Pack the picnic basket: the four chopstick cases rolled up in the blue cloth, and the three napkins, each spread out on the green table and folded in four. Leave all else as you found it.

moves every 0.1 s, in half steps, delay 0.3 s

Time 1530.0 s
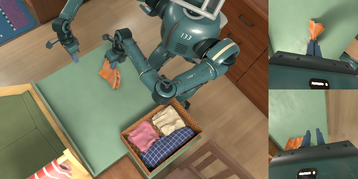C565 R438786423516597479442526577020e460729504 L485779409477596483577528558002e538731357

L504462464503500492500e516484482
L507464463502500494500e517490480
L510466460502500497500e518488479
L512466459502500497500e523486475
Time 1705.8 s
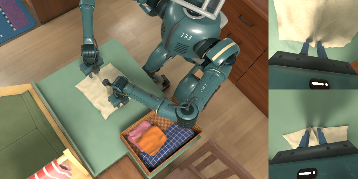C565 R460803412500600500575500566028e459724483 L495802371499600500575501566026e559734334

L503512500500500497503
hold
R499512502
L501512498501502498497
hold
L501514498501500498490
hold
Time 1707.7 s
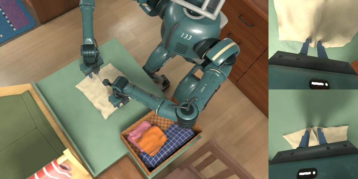C565 R460803412500600500575500566028e459724483 L495802371500600500576501566027e559735334

hold
hold
R499510504
hold
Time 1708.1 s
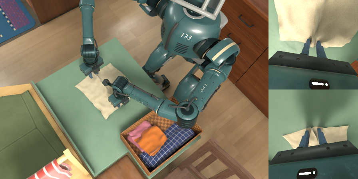C565 R460803412500600500575500566028e459724483 L495802371500600500575501566022e559735334

R500512503501498498496 L503512500500500497497
L503512500500500497496
hold
hold
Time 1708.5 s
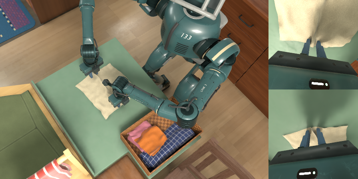C565 R460803412500600500575500567020e459724483 L495802371500600500575501566022e559735334

R500512503502500501496 L503512500501500498497
hold
R500512503501500498500
hold
R499512502501500498496 L503512500501500498496
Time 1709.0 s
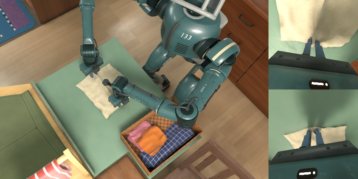C565 R460803412500600500574500567016e459724483 L495802371500600499575501566016e559734334

hold
hold
hold
R499512504500500500496 L501514498500500497497
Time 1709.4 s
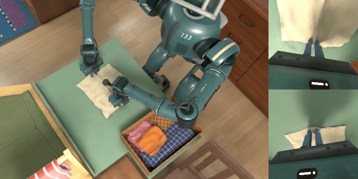C565 R460803412500600500574500567013e459724483 L495802371500600500575501566012e559735334

hold
L503512500
hold
R499512502503500500497 L503512500501500498496
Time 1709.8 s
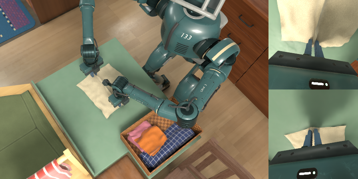C565 R460803412500600500574501567008e459724483 L495802371500600499575500566011e559735334

L503512500501500498504
R499512502501500498505 L501512498501500498504
hold
R498510503500500500495 L503512500501500498490
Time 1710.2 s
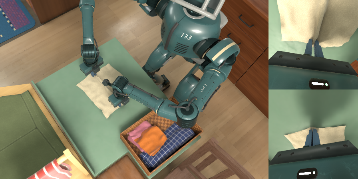C565 R460803412500600500574500567002e459724483 L495802371500600499575501566010e559735334

R499512504
hold
hold
hold
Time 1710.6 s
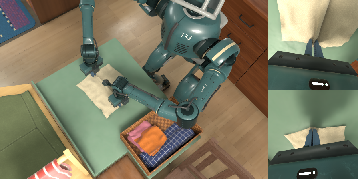C565 R460803412500600500574500567002e459724483 L495802371500600500575501566009e559735334

hold
L504512498
hold
L504512498500500497500
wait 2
R498510503
R498508503 L501510498
R499504502 L501506498
R499500502501500498500 L501500498
R499494502 L501496498
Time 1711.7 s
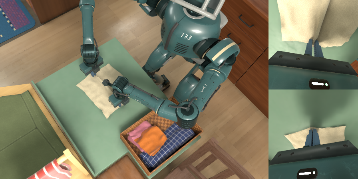C565 R460803412500600500574500567002e459724483 L495802371500600500575501566009e559735334

R500488500 L500490500
R501484498 L499486502
R501486498 L499486502
R500488500 L497488500501500498500
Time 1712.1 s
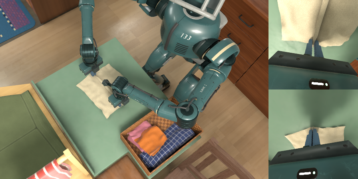C565 R459802413501600500574499567002e459724484 L496802371501600500575500566009e559734334

R498490499 L498490499
R498494499 L500494500
R500496500 L500496500
hold
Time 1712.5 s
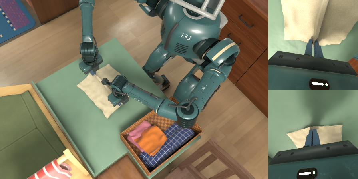C565 R460799412501600500574499567002e459722484 L495799371501600500575499566009e559733334

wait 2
R500498500 L500498500
R498492499 L500492500
R498484499 L498484499
R497478498 L497478498
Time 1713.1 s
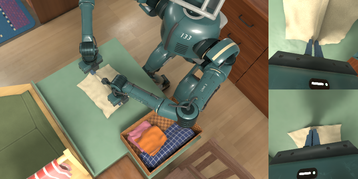C565 R460798412500600500574499567002e459722484 L495798371501600500575499566009e559733334

R495472496 L495472496
R494470495 L494470495
R494470495 L494468495499500502500
R492468494 L491468496
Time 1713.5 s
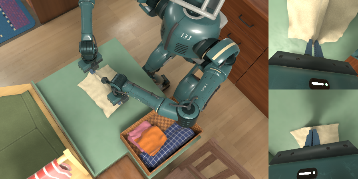C565 R459795412500600500574499567002e460721485 L495795371501600500575499566009e559731334

R490468493 L489470495
R488470493 L488472493e494478508
R488472493 L488472493e494480508
R486472492 L486470492
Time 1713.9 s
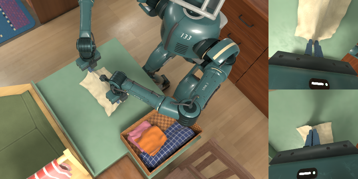C565 R458788411501600500574499567002e460718484 L493788370500600500575500566009e559728335

R483474490 L484472488
R481474489 L482476487
R479478487 L479478487
R478480486 L478480486
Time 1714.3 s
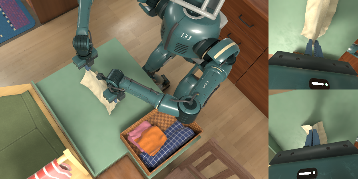C565 R455781409501600500574499567002e461716483 L491781368500600500575500566009e558725336

R476484485 L476482485
R477486483 L475486484
R479488485 L476488485
R479490487 L481492486
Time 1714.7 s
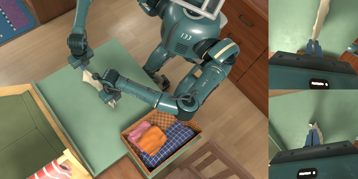C565 R451776407501600500574499567002e462715480 L486776365501600500575499566009e556723338

R485494489 L487494491
R492498494 L492496494
R496500499 L495498496
R497500500
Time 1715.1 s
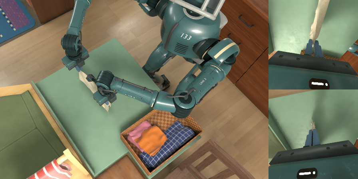C565 R446773403501600500574499567002e462715476 L482773362501600500575499566009e553723341

hold
hold
hold
hold
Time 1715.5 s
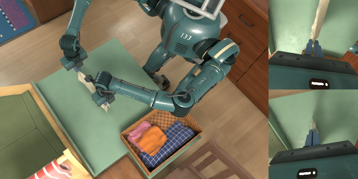C565 R445773403501600500574499567002e462715475 L480773361501600500575500566009e552723341

hold
hold
hold
hold
